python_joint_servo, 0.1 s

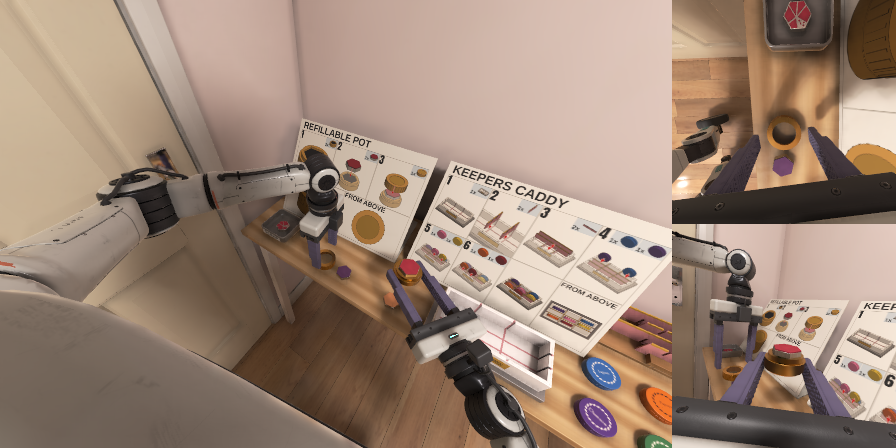R joints -4 23 -36 106 -61 4 -103, 472 10 127, 73 68 0, 68 -73 -1, 59. L joints 63 38 -75 85 69 -86 130, 504 224 47, 0 0 -100, 100 -8 0, 78. Torso joints 382. Base. Camera 143 32 591, 63 28 -73, 40 -92 0
right.servo_j([-0.072, 0.394, -0.628, 1.845, -1.060, 0.074, -1.806])
right.gripper.move(0.059)
left.servo_j([1.093, 0.671, -1.304, 1.486, 1.206, -1.503, 2.273])
left.gripper.move(0.078)
torso.move(0.382)
base.move(0.000, 0.000, 0.000)

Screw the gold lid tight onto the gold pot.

right.servo_j([-0.076, 0.388, -0.620, 1.841, -1.061, 0.082, -1.810])
right.gripper.move(0.045)
left.servo_j([1.066, 0.655, -1.329, 1.445, 1.186, -1.451, 2.260])
left.gripper.move(0.074)
torso.move(0.383)
